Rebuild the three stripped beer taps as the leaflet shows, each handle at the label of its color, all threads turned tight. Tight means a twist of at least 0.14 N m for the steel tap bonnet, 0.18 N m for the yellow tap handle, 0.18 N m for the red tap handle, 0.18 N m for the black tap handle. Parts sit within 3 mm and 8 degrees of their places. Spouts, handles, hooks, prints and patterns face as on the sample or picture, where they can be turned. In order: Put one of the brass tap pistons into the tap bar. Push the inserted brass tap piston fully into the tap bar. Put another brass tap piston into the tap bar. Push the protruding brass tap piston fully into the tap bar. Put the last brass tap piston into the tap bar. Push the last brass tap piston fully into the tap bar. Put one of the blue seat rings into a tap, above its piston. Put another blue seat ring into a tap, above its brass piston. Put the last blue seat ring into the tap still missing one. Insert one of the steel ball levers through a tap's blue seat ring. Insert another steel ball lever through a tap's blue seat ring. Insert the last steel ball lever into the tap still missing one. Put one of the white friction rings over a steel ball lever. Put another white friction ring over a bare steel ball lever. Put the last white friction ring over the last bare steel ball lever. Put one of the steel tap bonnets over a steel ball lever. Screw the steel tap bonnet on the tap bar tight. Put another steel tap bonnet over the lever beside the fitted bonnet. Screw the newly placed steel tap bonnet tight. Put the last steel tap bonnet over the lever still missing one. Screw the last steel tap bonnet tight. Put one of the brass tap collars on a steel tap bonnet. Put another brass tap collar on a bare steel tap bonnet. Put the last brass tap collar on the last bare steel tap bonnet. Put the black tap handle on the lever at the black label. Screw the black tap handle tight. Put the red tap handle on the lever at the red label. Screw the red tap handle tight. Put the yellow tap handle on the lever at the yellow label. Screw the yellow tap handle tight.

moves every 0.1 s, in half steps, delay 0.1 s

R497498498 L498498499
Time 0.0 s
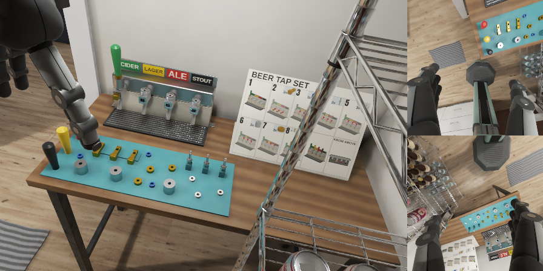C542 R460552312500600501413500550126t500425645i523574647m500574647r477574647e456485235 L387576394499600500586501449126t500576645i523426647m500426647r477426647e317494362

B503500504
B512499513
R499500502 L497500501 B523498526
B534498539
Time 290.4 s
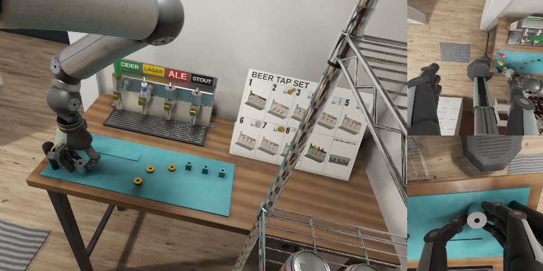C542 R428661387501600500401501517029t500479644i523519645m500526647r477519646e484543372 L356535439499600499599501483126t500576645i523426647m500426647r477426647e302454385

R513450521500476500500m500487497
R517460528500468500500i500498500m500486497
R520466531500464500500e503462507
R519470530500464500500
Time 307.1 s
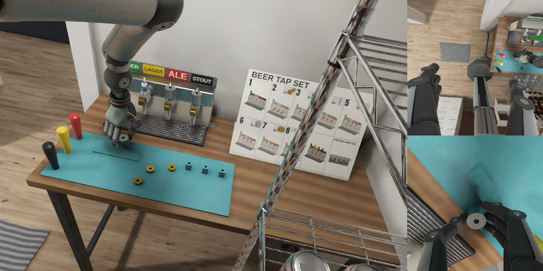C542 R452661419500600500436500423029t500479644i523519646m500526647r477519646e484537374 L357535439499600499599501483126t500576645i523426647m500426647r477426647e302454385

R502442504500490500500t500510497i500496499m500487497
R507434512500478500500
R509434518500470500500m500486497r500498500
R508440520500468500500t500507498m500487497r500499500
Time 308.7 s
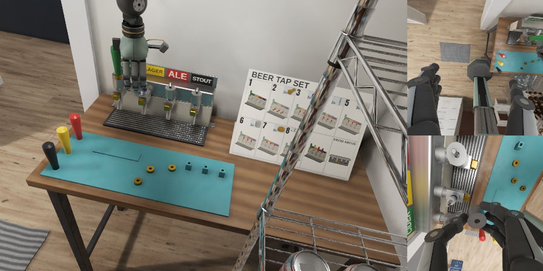C542 R461613436500600500519500402030t500478645i523517646m500526648r477517646e486508374 L357535439499600499599501483126t500576645i523426647m500426647r477426647e302454385

R510462538500472500500t500504499m500492498r500501500e475498519
R510484546500482500500t500503499e466516528
R509500547500490500500
R505506535m500491498
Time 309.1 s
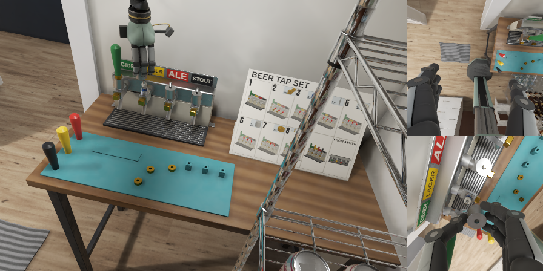C542 R464608446500600500537500407030t500478645i523518646m500525648r477519646e480507379 L357535439499600499599501483126t500576645i523426647m500426647r477426647e302454385

R502506518501498498500t500504499m500490497
R499502504t500506499r500499500
Ri500499500
Rt500507498
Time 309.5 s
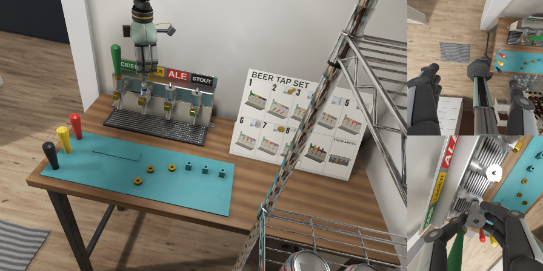C542 R465609449500600500538500407030t500477645i523518646m500524647r477518646e477508381 L356535439499600499599501483126t500576645i523426647m500426647r477426647e302454385

Rt500506498m500492498
Rt500505498i500501500m500493498r500501500
R499498497t500504499
Rt500503499m500493498
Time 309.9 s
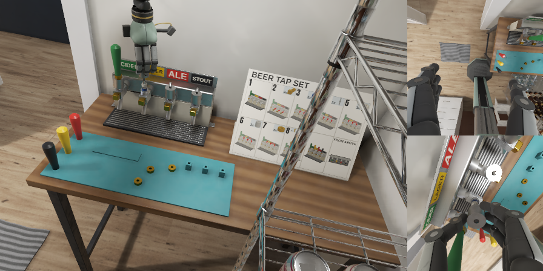C542 R465609449500600500538500407030t500477645i523517646m500525647r477518646e477508381 L357535439499600499599501483126t500576645i523426647m500426647r477426647e302454385

Rt500504499m500492498
R499496494t500505499m500491498
Ri500499500r500499500
Rt500506498
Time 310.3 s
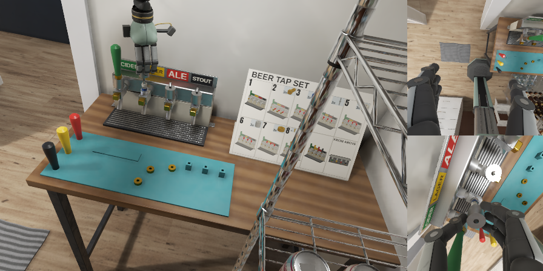C542 R465609449500600500538500407030t500477645i523518646m500524647r477519646e478508380 L357535439499600499599501483126t500576645i523426647m500426647r477426647e302454385

R499498497
Rm500493498
Rt500504499i500501500r500501500
hold
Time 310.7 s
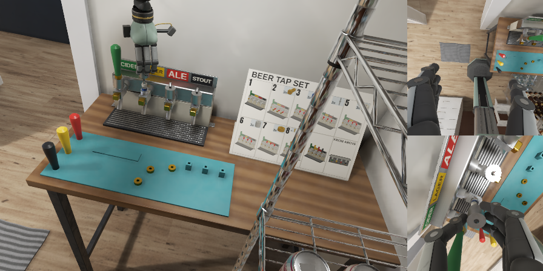C542 R465609449500600500538500407030t500477645i523517646m500525647r477518646e478508380 L357535439499600499599501483126t500576645i523426647m500426647r477426647e302454385

hold
Rm500492498
Rt500505499
Rm500491498
hold
Rm500492498
Rm500493498
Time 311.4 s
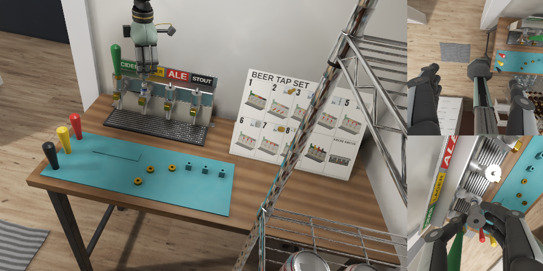C542 R465609449500600500538500407030t500477645i523518646m500524647r477519646e478508380 L357535439499600499599501483126t500576645i523426647m500426647r477426647e302454385

Rt500504499
R497496498
hold
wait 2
R498510499
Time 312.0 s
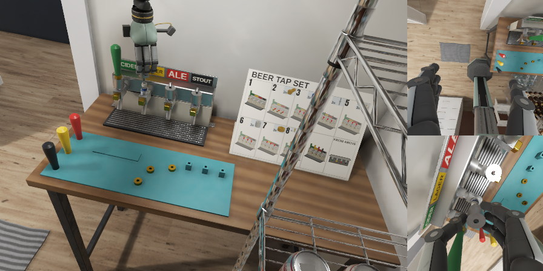C542 R465609449500600500538500407030t500477646i523518646m500524647r477519646e477508381 L356535439499600499599501483126t500576645i523426647m500426647r477426647e302454385

R497524501
R496536499
R498538499m500494498
R499528497
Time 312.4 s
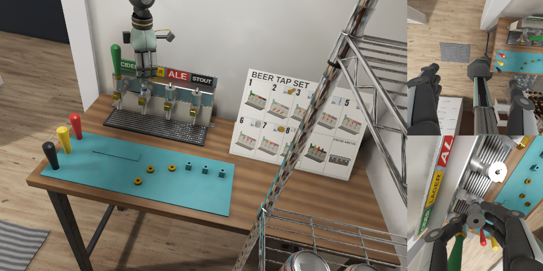C542 R464616450500600500538500407030t500477646i523518646m500524647r477519646e476512382 L356535439499600499599501483126t500576645i523426647m500426647r477426647e302454385

R498516496
R498512496m500492498
R498514496
R499518497
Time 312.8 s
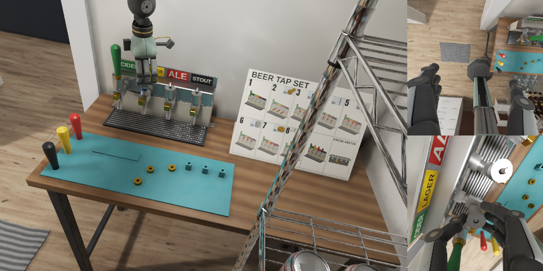C542 R464620449500600500538500407030t500477646i523518646m500524647r477519646e475515382 L357535439499600499599501483126t500576645i523426647m500426647r477426647e302454385

R499520497
R499510497
hold
hold
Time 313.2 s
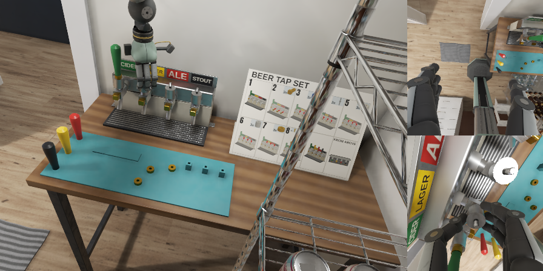C542 R465623450500600500538500407030t500477646i523518646m500524647r477519646e475517383 L357535439499600499599501483126t500576645i523426647m500426647r477426647e302454385

hold
hold
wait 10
R497498498500516500500
R497498498500534500500
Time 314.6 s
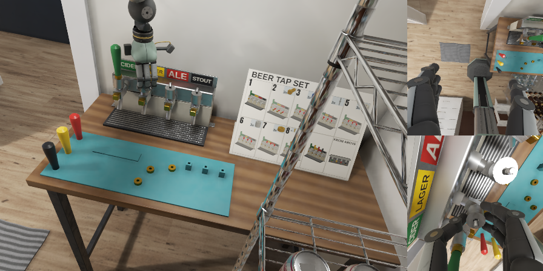C542 R465623450500600500538500407030t500477646i523518646m500524647r477519646e475517383 L357535439499600499599501483126t500576645i523426647m500426647r477426647e302454385

R497498498500552500500
R498498499500568500500
R500498500501584498500
R500500500501598498500
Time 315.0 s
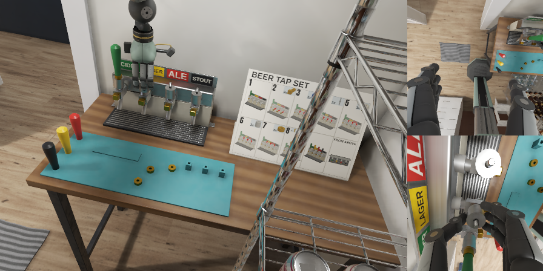C542 R465623450500600500494500400030t500477646i523518646m500524647r477519646e476520382 L357535439499600499599501483126t500576645i523426647m500426647r477426647e302454385

R501498498503604499500m500493498
R501498498503602499500
R501500498501602498500
R501498498500604500500e492514504
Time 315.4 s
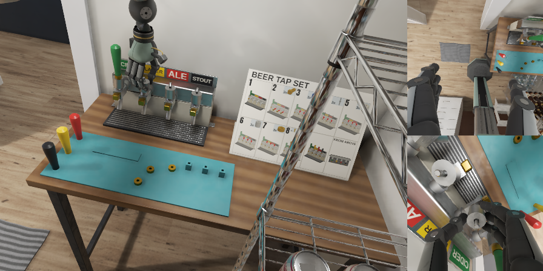C542 R465623449500600500434500425030t500477645i523518646m500525647r477519646e477524381 L356535439499600499599501483126t500576645i523426647m500426647r477426647e302454385

R501498498500604500500e491506506
R501498498501604498500e493502503
R501498496501604498500e496502502
R501498496501604498500e495500504
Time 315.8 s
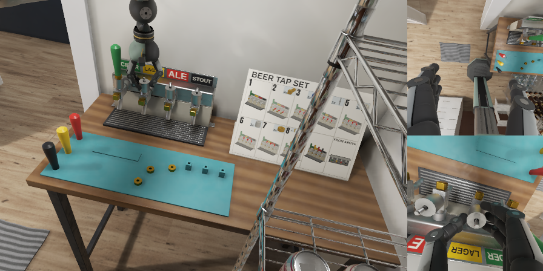C542 R465623449500600500400500503030t500477645i523518646m500525647r477519646e477526381 L356535439499600499599501483126t500576645i523426647m500426647r477426647e302454385

R501498496501604498500t500504498m500492498e495502504
R501498496501602498500m500493499e495504504
R501498496500602500500m500492498e493500503
R501498496500594500500t500507498i500499500m500491498r500499500
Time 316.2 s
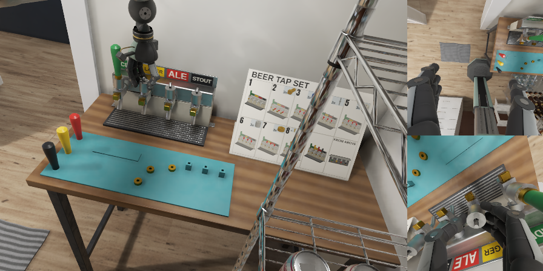C542 R465623449500600500431500572030t500477645i523518646m500525647r477519646e478526381 L356535439499600499599501483126t500576645i523426647m500426647r477426647e302454385

R501498496500560500500t500509497i500498499m500489497r500498499e494504501
Rt500510497i500497499r500497499
hold
Rt500508498i500499500r500499500
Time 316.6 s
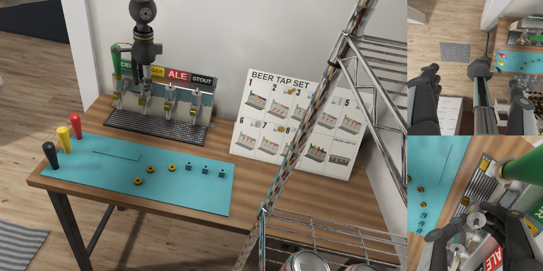C542 R465623449499600500461500592029t500478645i523517645m500525647r477517645e478526380 L356535439499600499599501483126t500576645i523426647m500426647r477426647e302454385

Rt500506498m500492498
Rt500502499m500497499
Rt500499500i500501500m500500501r500501500
R501498498501494498500m500501500
R501498498500488500500t500499500i500502500r500502500
R499498497500474500500t500499500i500502500m500500499r500502500
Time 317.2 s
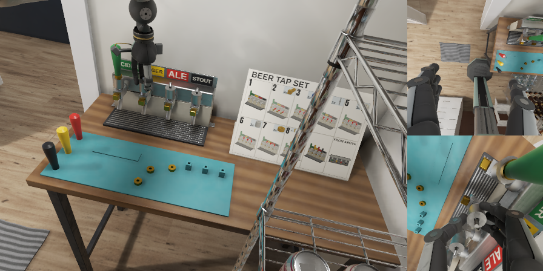C542 R465623449500600500457500590033t500477645i523517645m500527647r477517645e478526380 L356535439499600499599501483126t500576645i523426647m500426647r477426647e302454385

R497498498500458500500t500496500i500504500m500502500r500504500
R497498498500432500500t500493500i500509501m500506500r500508501
R498498499500410500500i500509501m500505500r500508501
R498498499500402500500i500507501m500502500r500507501e484478513
